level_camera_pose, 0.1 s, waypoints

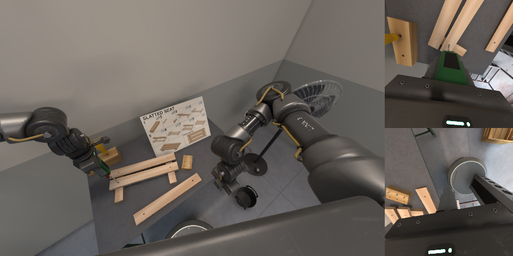R 133 628 196, 0 100 0, 56 0 -83, 0. L -408 552 248, 0 100 0, 58 0 -81, 42. Base. Camera 767, 0 75 67, 100 0 0
R533657299500600500556500417000 L398638312500600500558500419042 B500500500

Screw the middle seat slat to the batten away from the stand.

L398640312500600500558500419032
